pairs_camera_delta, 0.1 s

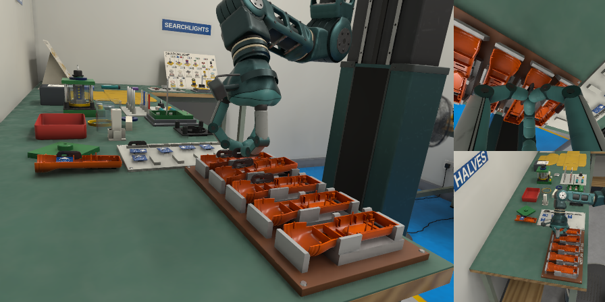R 27 5 562, -11 93 34, -41 -36 84, 2, tips 0 -11 136, 7 4 134, -7 4 134. Base. Camera 225, 8 -96 -27

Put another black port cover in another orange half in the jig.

position x=+37 y=+17 z=-47 rotation rx=-0.6 ry=+0.0 rz=-0.2 grip=-2 thumb thumb_x=+0 thumb_y=+5 thumb_z=-3 index index_x=-4 index_y=-3 index_z=-4 middle middle_x=+5 middle_y=-2 middle_z=-3
